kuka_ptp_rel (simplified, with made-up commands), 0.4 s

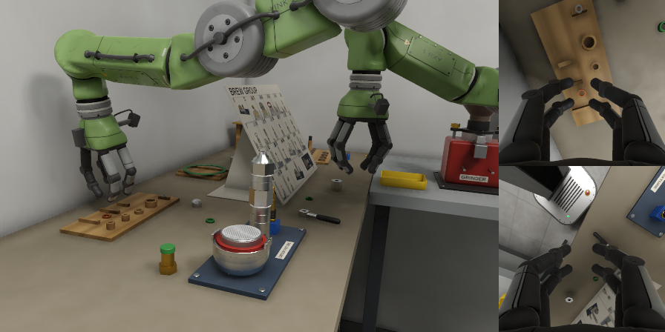R joints -36 -54 64 105 116 152 107, 261 -66 120, 0 0 -100, 71 71 0, 31, tips 18 -23 146, 18 24 147, -18 24 147, -18 -24 147. L joints 9 34 22 36 151 115 131, 634 243 61, 0 -17 -99, -100 3 0, 24, tips 19 20 147, 18 -20 147, -18 -20 146, -18 19 146. Torso joints 800. Base. Camera -9 682 287, 57 -79 -22, -81 -59 3

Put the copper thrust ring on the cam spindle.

R: PTP_REL {A1 -0.05, A2 -0.05, A3 -0.03, A4 0.10, A5 0.00, A6 -0.01, A7 0.05}
R: GRIP(31.3)
L: PTP_REL {A1 -0.12, A2 -0.21, A3 0.14, A4 0.20, A5 -0.06, A6 0.12, A7 0.08}
L: GRIP(24.2)
